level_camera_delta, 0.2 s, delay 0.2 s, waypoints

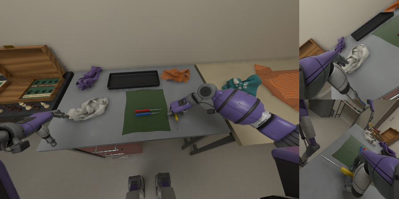R 147 525 253, 0 100 0, -100 0 -8, 5, tips 18 33 106, 18 60 107, 6 45 65, -11 42 57. L -379 416 140, 0 100 0, 9 0 -100, 96, tips 15 12 123, 21 -106 124, 4 -106 125, -13 -107 122. Base. Head -5 55. Camera 1341, 0 82 57, 100 0 0

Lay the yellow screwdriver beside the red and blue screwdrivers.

R490460500500514500496t500502499i500497499m500500500r500500500 L500500500500500500500 B500500500
